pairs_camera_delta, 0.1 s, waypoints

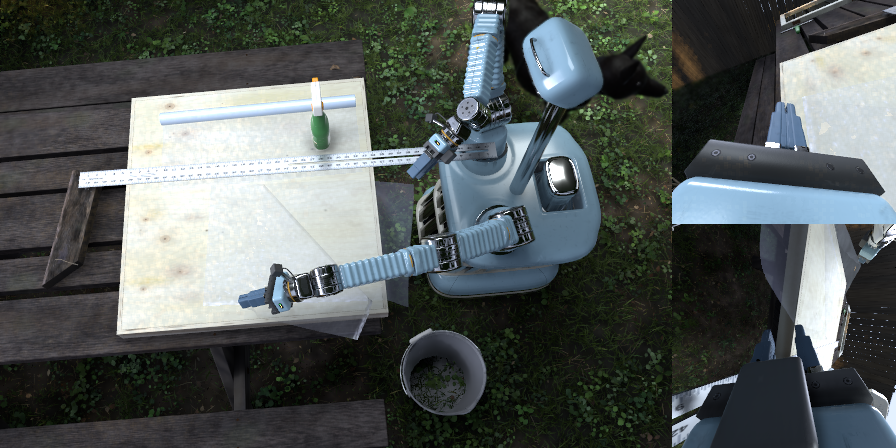R 223 -142 1764, -65 68 34, -48 -1 -88, 32. L -229 194 1595, -93 26 28, 6 -63 77, 2. Camera 2429, -5 -39 -92

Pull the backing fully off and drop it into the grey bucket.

R: position x=+9 y=-17 z=-15 rotation rx=-0.4 ry=-0.7 rz=+0.2 grip=+5 | L: position x=+0 y=+0 z=+0 rotation rx=+0.0 ry=+0.0 rz=+0.0 grip=+2
